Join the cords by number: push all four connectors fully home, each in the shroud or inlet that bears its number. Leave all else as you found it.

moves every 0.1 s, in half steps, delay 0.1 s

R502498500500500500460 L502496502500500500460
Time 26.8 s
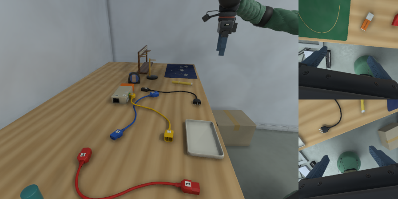C527 R584540435500600500529500596110e677502519 L545563259500600500529500596110e641525178

R493502493496506500460 L495498508502502502460
R476510479492514497460 L482500516504508502460
R457518467488522497460 L467504527506514505460
R446522458487528494464 L454508535507518507475
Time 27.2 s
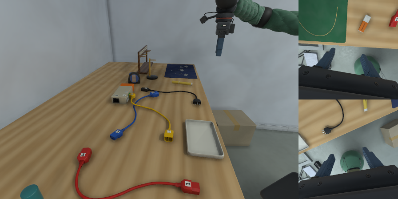C527 R578542431502600495538504593057e672504516 L541563262498600503534498594049e638525180

R441524451485532494500 L447510540509520507500
R439524449482532496500e442526457 L447510542509520509500
R439524449482532496500e446524458 L445508546509522509500
R439524451482534496500e447528456 L445508546509522509500
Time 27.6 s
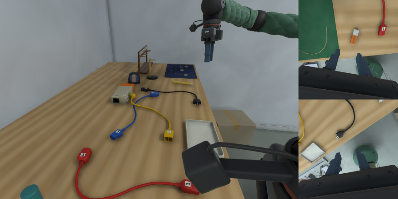C527 R566547421504599484557511582040e664507510 L530566270495599509547495588045e632526185

R439524451482532496500e447530454 L445510544509522509500
R435524449482534496500 L443510546511522509500
R435524449482534496500 L445506544511522509500e453510545
R437524449482532496500 L445508546511522509500e455510545
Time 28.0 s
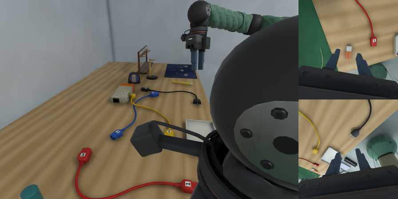C527 R550554408502595469578518560040e652513499 L515570281491598519563491577045e621529194

R437522451482532496500 L445508546509522511500e452512549
R437524453482534496500 L445510544509522511500e452516551
R435522451482534496500 L445506544511522509500
R435522451482532496500 L447508544511522509500
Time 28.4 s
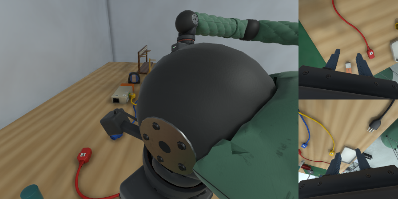C527 R537559399498591458589521540040e646518493 L504572290489596527575490566045e615530200

R435522451482532496500e458536443 L447510544509522509500
R437524451482534496500e460532443 L447508544509522509500
R435522451482534496500e459532437 L445506546509522509500
R435524453482534496500e463538437 L447510544509522509500
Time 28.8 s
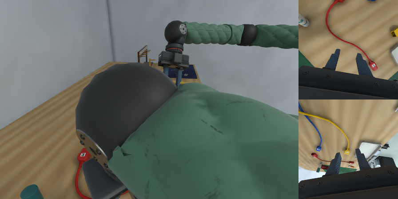C527 R522565388490585448597520514040e638524483 L492575299489593536585490552045e607532211

R433522452482534496500e459536431 L445508546511522509500
R435522453482534496500e462540429 L447508544511522509500
R435522453482532496500e462534425 L447506544509520509500
R435522453482534496500e462536421 L447506546509520509500
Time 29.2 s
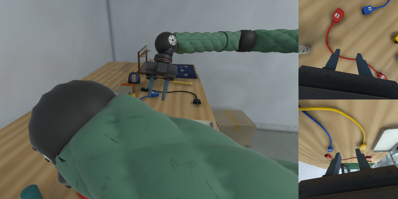C527 R505572376479578441598514484040e630531468 L478578310491588546594492534045e597536227

R435520455484534496500e465538418 L447508544509522509500
R435520455484534496500e465530414 L447506544509522509500
R435522455482534496500 L451510543509520509500
R435520455482532496500 L453508541509520509500
